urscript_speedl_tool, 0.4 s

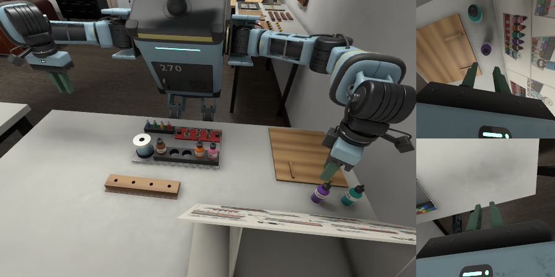R -483 374 602, 0 100 -1, -99 0 15, 19. L 311 410 298, -1 100 0, -59 0 -81, 35. Base. Camera 543, 1 71 70, 100 -2 0

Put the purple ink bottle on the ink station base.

speedl(in_tool([0.000, 0.000, 0.000, 0.00, 0.00, 0.00]), a=5) # right
rq_move(212) # right
speedl(in_tool([0.044, -0.009, 0.026, 0.00, 0.00, 0.00]), a=5) # left
rq_move(174) # left
set_base([0.000, 0.000, 0.000])
